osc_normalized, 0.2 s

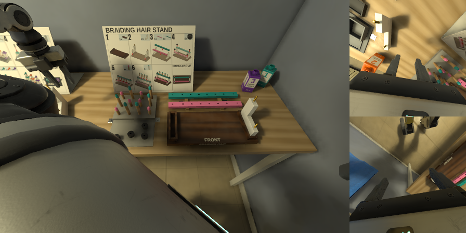R 295 -187 291, 0 0 -100, 0 100 0, 110. L 176 639 163, 0 0 -100, 87 -50 0, 40. Base. Head 37 53. Camera 100 45 491, 49 37 -79, 60 -80 0

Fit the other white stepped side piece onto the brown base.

[0.000, 0.000, 0.000, 0.000, 0.000, 0.000, -1.00, -0.153, 0.256, -0.004, 0.000, 0.002, 0.038, 0.26, 0.000, 0.000, 0.000, 0.000, 0.000]
